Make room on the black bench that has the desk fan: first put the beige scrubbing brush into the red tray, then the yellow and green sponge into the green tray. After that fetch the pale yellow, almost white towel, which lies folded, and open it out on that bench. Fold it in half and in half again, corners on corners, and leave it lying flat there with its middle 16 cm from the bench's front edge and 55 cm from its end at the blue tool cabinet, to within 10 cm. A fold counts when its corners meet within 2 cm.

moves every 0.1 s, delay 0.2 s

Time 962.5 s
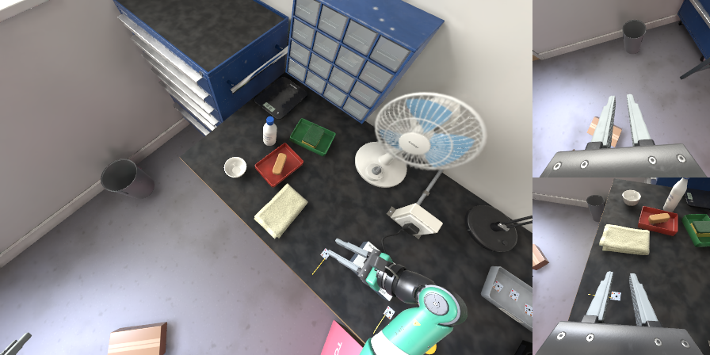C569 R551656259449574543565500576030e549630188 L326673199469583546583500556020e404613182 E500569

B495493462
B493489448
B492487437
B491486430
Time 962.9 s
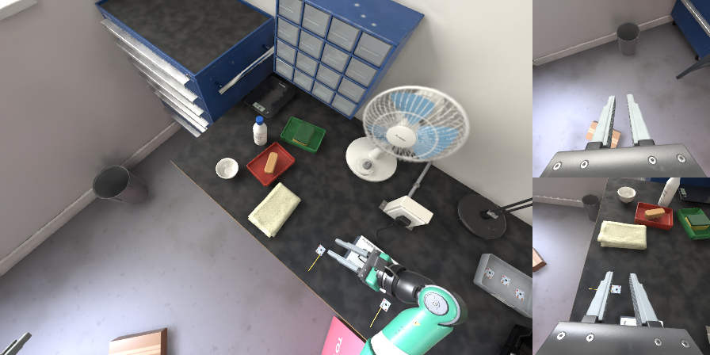C568 R548655250451574546568500574030e544629177 L321672199471583547585500552020e398612180 E500569

B491486427
B491485427
B491486430
B492487436
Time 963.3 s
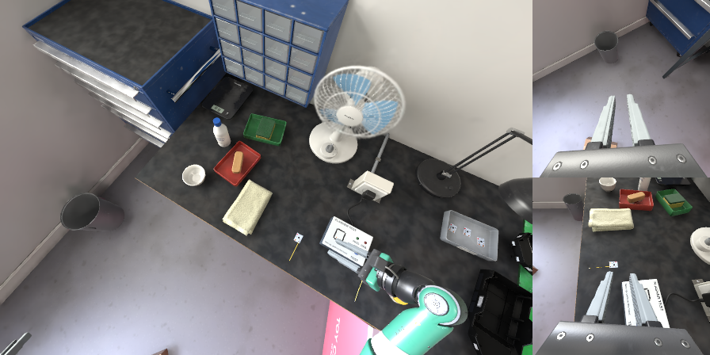C569 R554657250451574546568500573030e549631178 L326674201471583547586500552020e403614182 E500569

B493490446
B495492459
B497495474
B499497488
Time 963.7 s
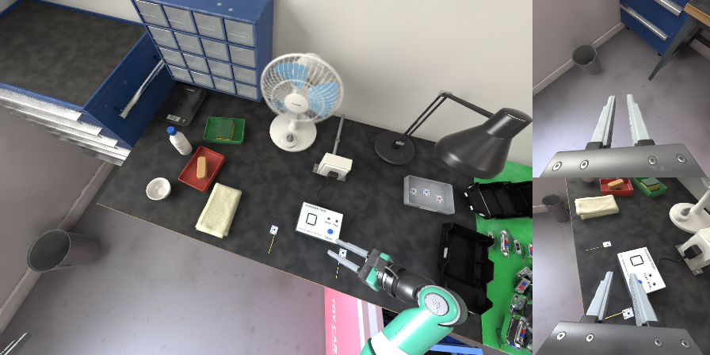C569 R555655254450574544566500575030e552630183 L329673198470583546584500554020e406613180 E500569

B500498490
B500495480
B499491464
B499488450
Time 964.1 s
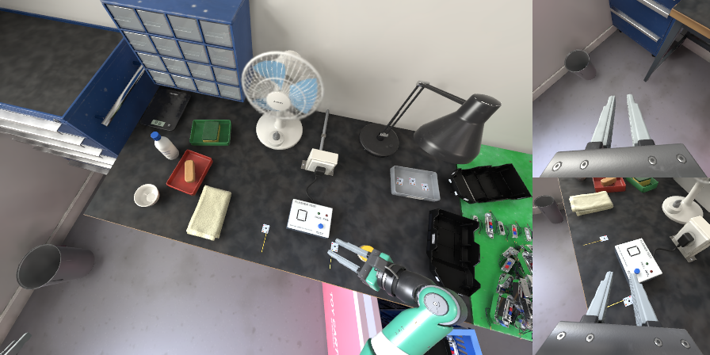C568 R552656251449574543564500577030e551630180 L327673190468583546583500556020e405613174 E500569

B499485439
B499483431
B498482427
B498483427
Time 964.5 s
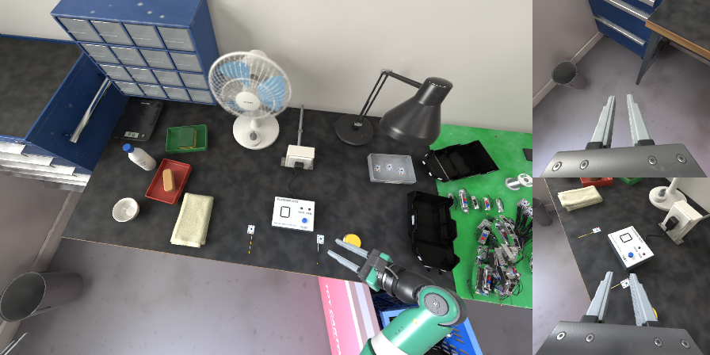C569 R554656253451574546568500573030e550630180 L326673203471583547585500552020e404613184 E500569

B499484430
B499485437
B499487448
B499490461
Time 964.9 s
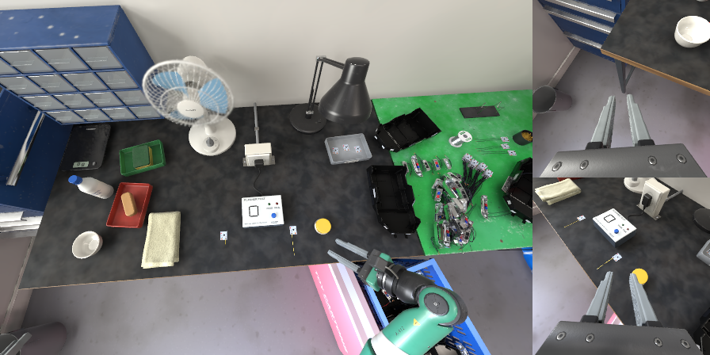C569 R553661253450574545567500574030e549635181 L326678201470583547585500553020e403618183 E500569

B500494475
B500498489
B501498490
B502495478
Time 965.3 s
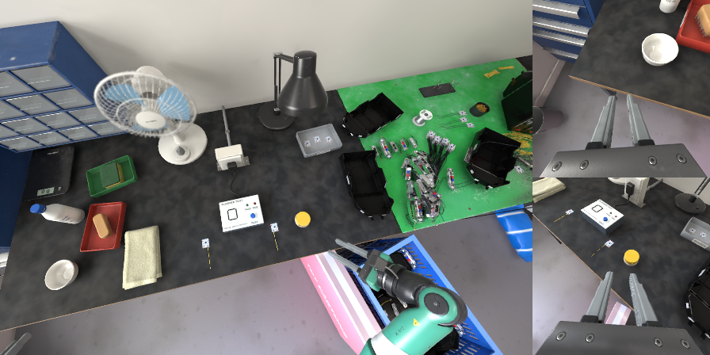C568 R551654256449574544565500576030e548629185 L326672196469583546583500556020e403612179 E500569

B504491461
B505488448
B506486437
L500500500 B507484430
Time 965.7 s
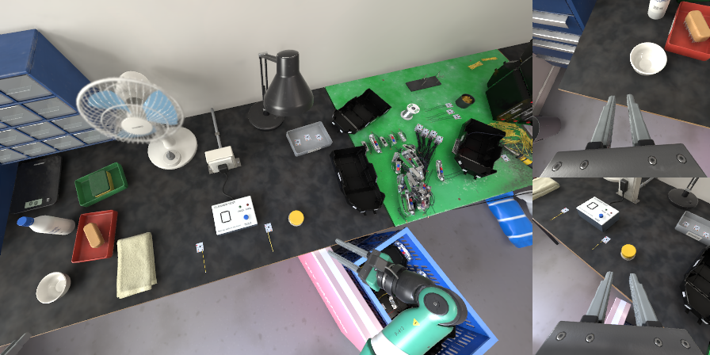C569 R559655253450574545567500574030e556630182 L333673200470583547585500553020e410613182 E500569

B507483426
B507483427
B506484432
B506486440
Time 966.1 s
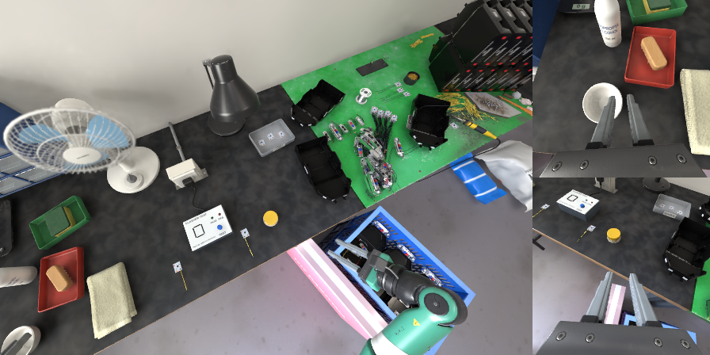C569 R555655253451574546568500574030e551630181 L328673202471583547585500552020e405613184 E500569

B505489450
B503492464
B502495480
hold
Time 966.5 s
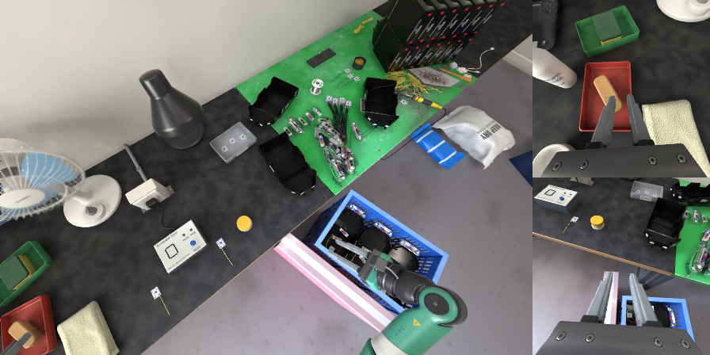C569 R555653254450574545567500574030e551628183 L328671201470583547585500553020e405611182 E500569

hold
hold
hold
hold
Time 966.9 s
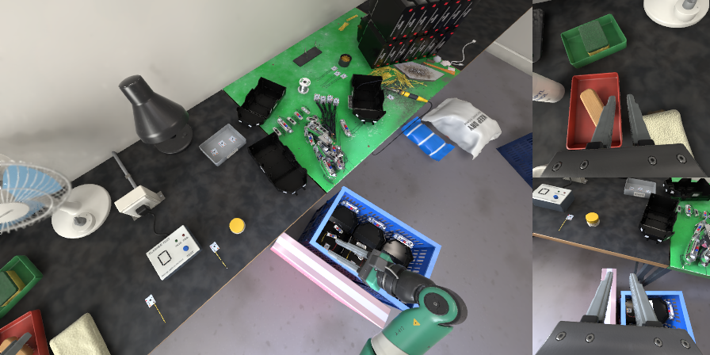C569 R548657254449574543564500577030e546631184 L323674194469583546583500556020e401615176 E500569

hold
hold
E506500
E527500
E559500
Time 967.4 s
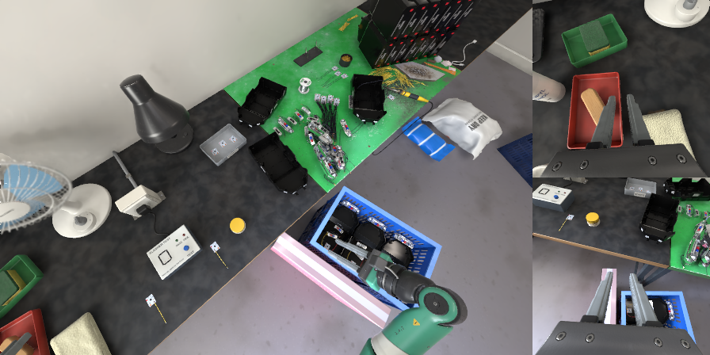C569 R548657254449574543564500576030e547631184 L323674194469583546583500556020e401615176 E500569

E593500
E621500
E636500
E637500
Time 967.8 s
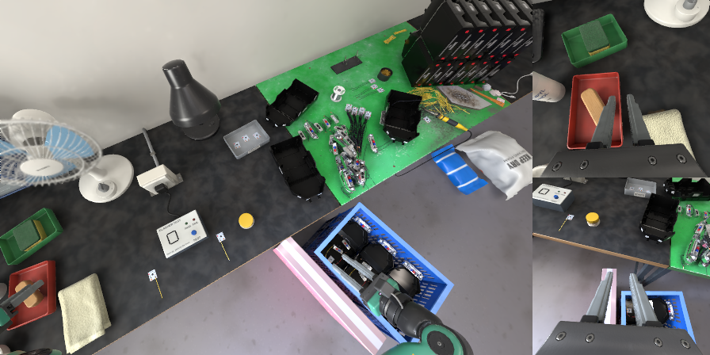C569 R552654248458574552578500563030e537628179 L320671231478583551592500540020e393611199 E519569

E622500
E594500
E558500
hold
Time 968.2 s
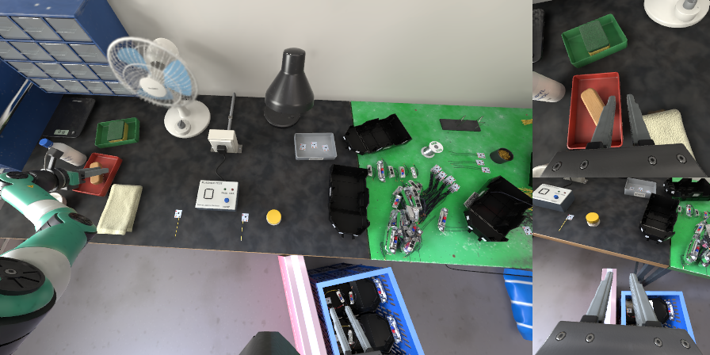C568 R553655214492574566599500513030e504629163 L346672322508583555599500485020e392613256 E549569

hold
hold
hold
hold
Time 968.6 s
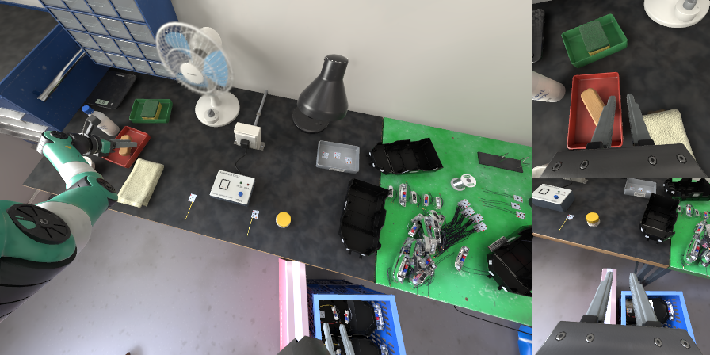C569 R543655209505574567600500492030e485629169 L363672356519583552594500465020e394613283 E555569

hold
L499506501
L498513501500501500500
L496521502
L496525501500502500500
L497526501
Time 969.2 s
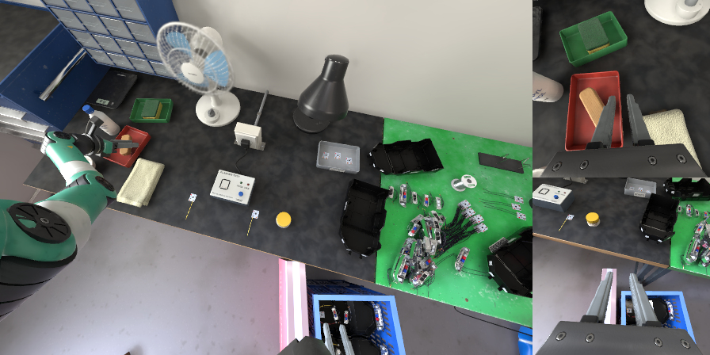C569 R543655208506574567600500492030e484629169 L363676357520583552593500464020e393611284 E555569

L498523500
L499518500
L500512500
L500507500
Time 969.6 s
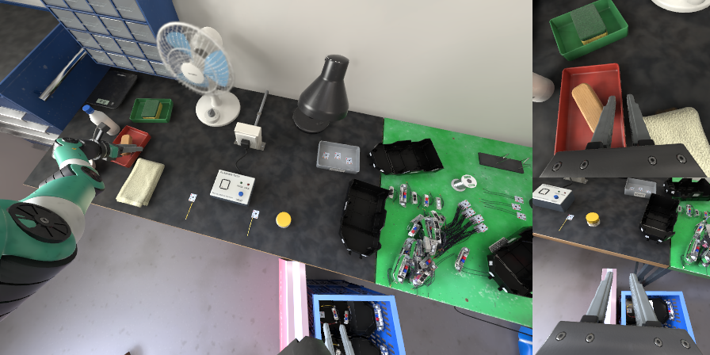C569 R543655208506574567600500492030e484629169 L362685357521583552593500463020e388605288 E555569

hold
hold
L500500500500500500492
hold
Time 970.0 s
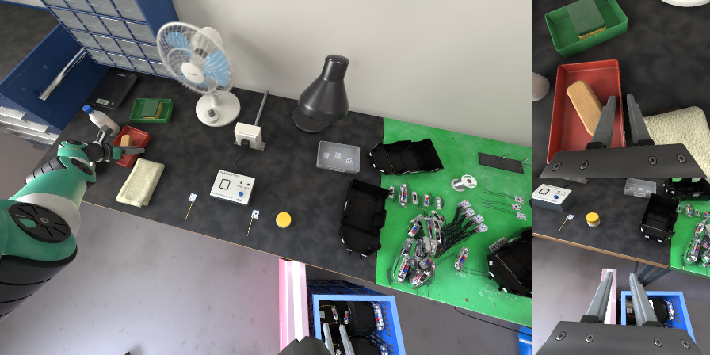C569 R543655208506574567600500492030e484629169 L362687357520583552593500463020e386602290 E555569

hold
hold
L500500500500500500495
hold
L500500500500500500497
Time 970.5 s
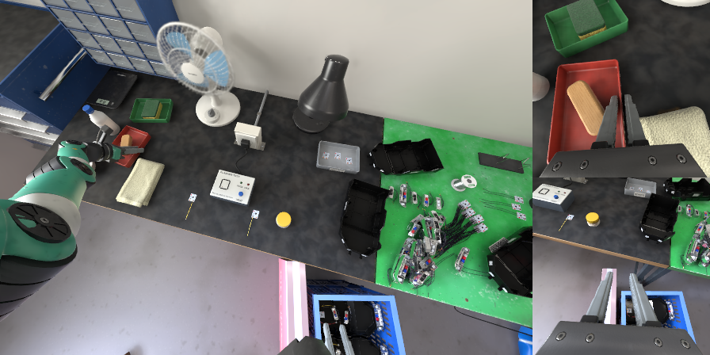C569 R543655208506574567600500492030e484629169 L362687357521583552593500463006e386602290 E555569

hold
L499499500
L499496500
L499492500
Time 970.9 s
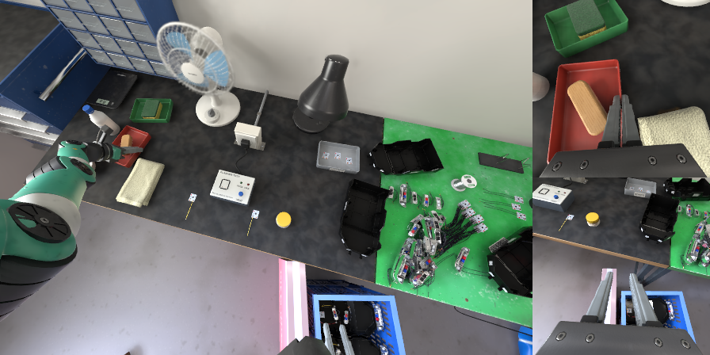C569 R543655208506574567600500492030e484629169 L362687357521583552593500463002e386602290 E555569

L500486500
L501482500
L501479500
L500479500
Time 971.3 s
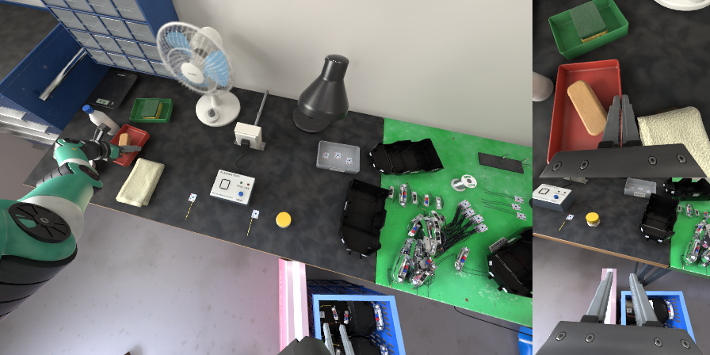C569 R543655208506574567600500492030e484629169 L362682357520583552593500463002e389607287 E555569

L500482500
L500486500
L500492500
hold
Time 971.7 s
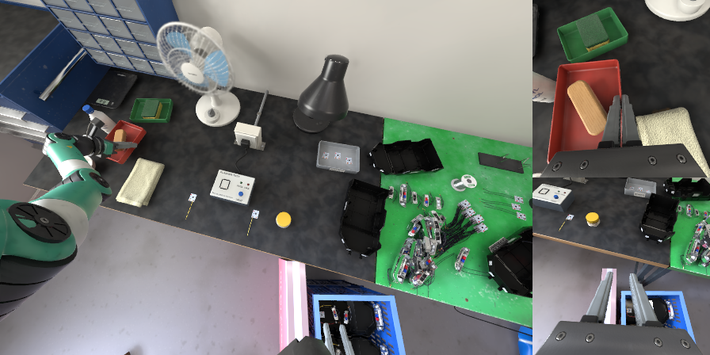C569 R543655208506574567600500492030e484629169 L362676357521583552593500463002e392610285 E555569

hold
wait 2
L504500498
L510499494501499500500
L520499486501498500500
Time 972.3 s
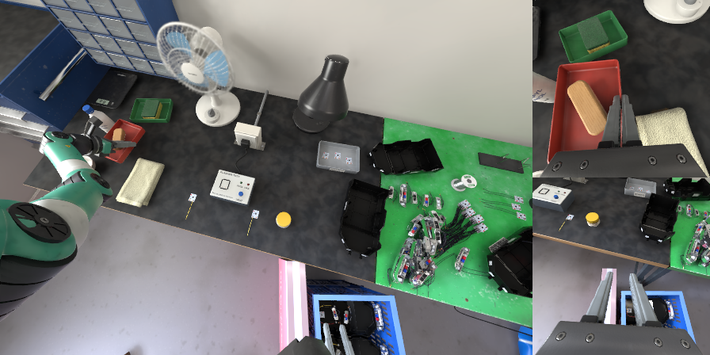C569 R543655208506574567600500492030e484629169 L362675357521583552593500463002e392610285 E555569

L529499480500498500500
L535499476500498500500
L537499475500498500500
L538499474500498500500
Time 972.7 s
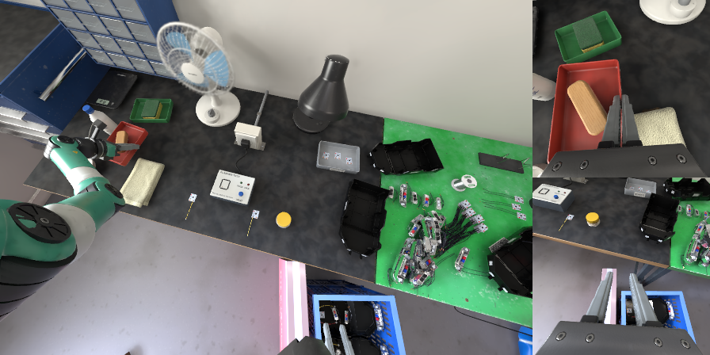C569 R543655208506574567600500492030e484629169 L370675352519583552594500465002e402620276 E555569

L538499474500498500500
L538499474500498500500
L537499474500498499500
L537499474500498499500
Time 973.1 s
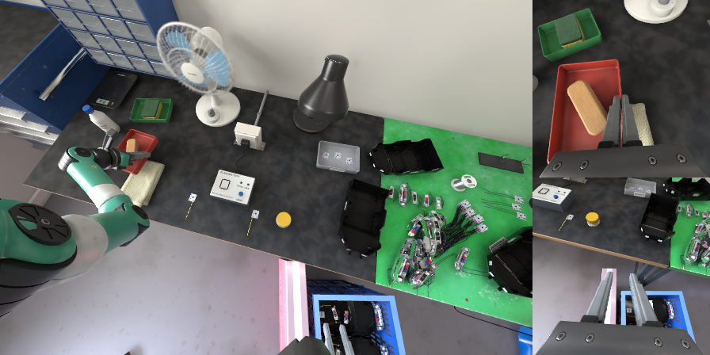C569 R543655208506574567600500492030e484629169 L383674343517583553595501468002e415627265 E555569

L538500474500498499500
L538501474501498500500
L538502474501498500500
L537502474500498500500
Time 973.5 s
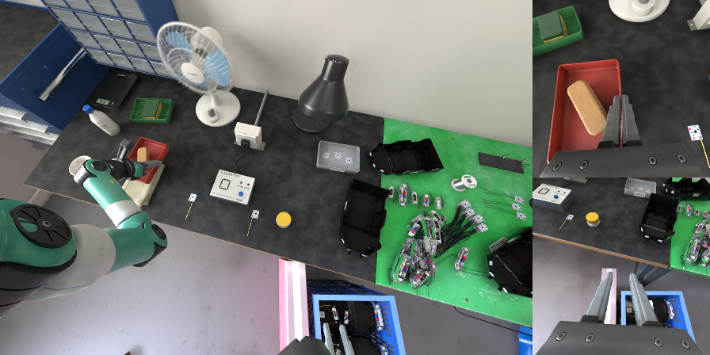C569 R543655208506574567600500492030e484629169 L397674333516583553596500471002e427629253 E555569

L537502474500498500500
L535503475500498500500
L532506477500498500500
L526510482
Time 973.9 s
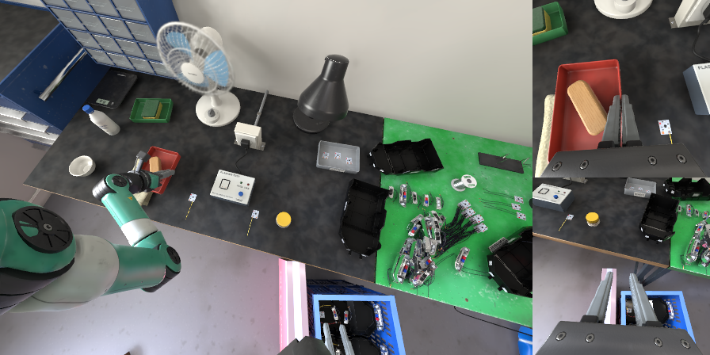C569 R543655208506574567600500492030e484629169 L410675324514583554596501474002e436628240 E555569

L519513487500499500500
L511516493
L506517496
L502517498
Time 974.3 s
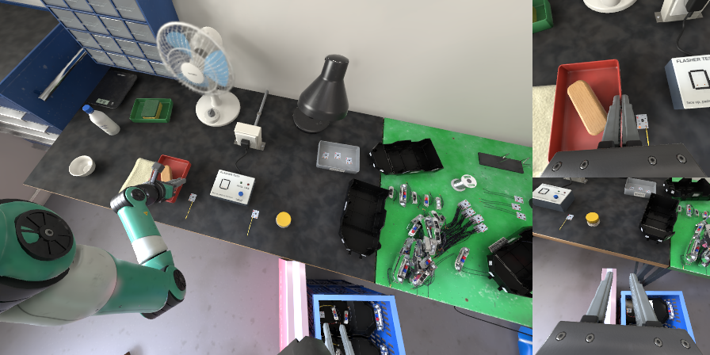C569 R543655208506574567600500492030e484629169 L419679317513583554597500475002e440626231 E555569

L501516499
L500512500500500500500
L500508500
L499504500
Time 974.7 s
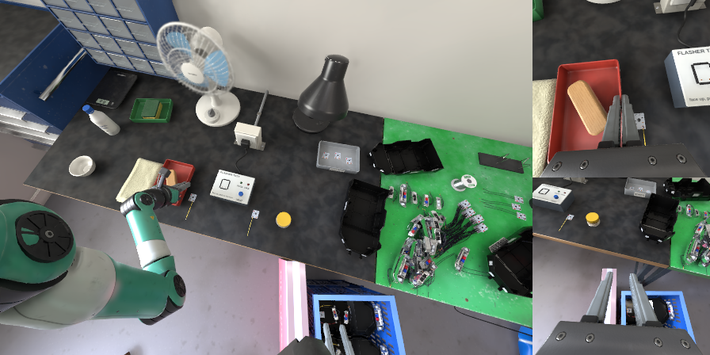C569 R543655208506574567600500492030e484629169 L420685317513583554597500476002e440626230 E555569

hold
hold
hold
L500500501500500500515
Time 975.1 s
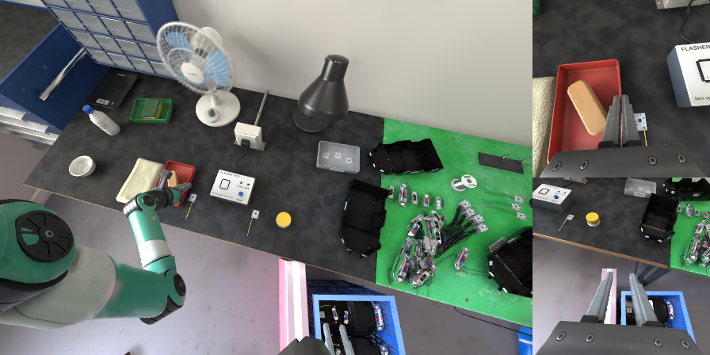C569 R543655208506574567600500492030e484629169 L420686317514583554597500476002e440626231 E555569

hold
hold
hold
hold
hold
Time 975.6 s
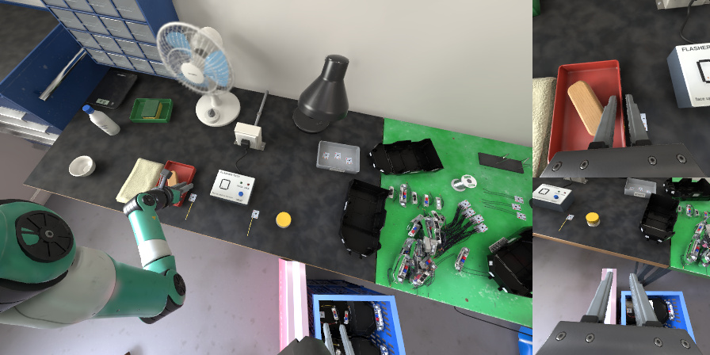C569 R543655208506574567600500492030e484629169 L420686317514583554597500476017e440626231 E555569

L500492499
L501483499500500500513
L504472498500502500500
L508467498500505499500
L516469495501511499500
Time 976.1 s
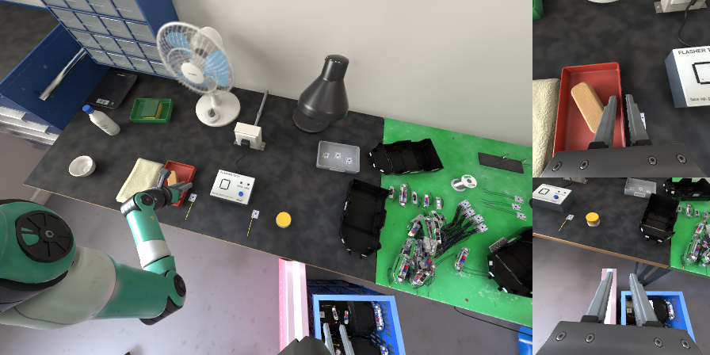C569 R543655208506574567600500492030e484629169 L421681316514583554597500475020e440626230 E555569

L523477493501516498500
L529485490501520498500
L533489489501521498500
L534490488501522498500
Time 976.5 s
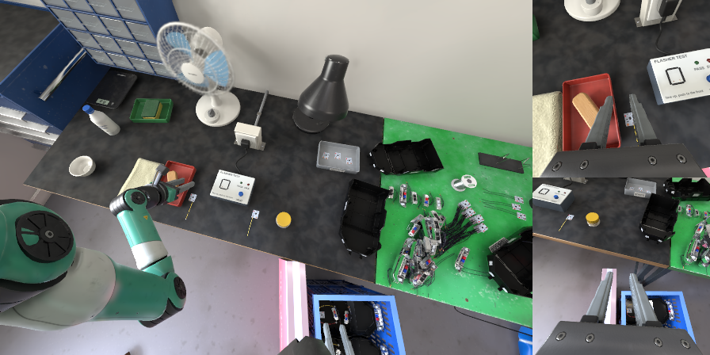C569 R543655208506574567600500492030e484629169 L428672314524582552591499459030e440626229 E555569

L533491488501522498500
L533491488501523498500
L533491488501523497500
L533491487501522497500
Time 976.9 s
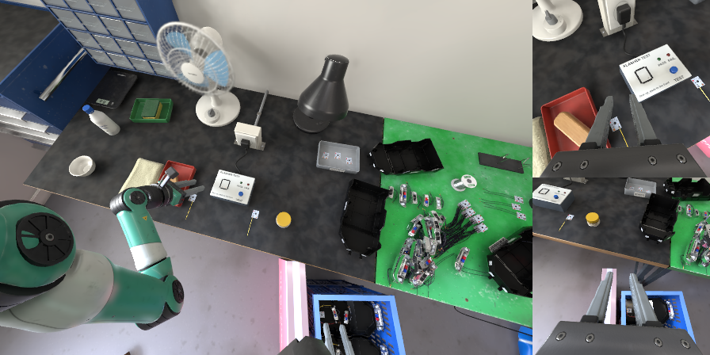C569 R543655208506574567600500492030e484629169 L440669310539581544577498436030e439625228 E555569

L532491487501522497500
L532490487501522498500
L532490487501522498500
L532491487501522498500
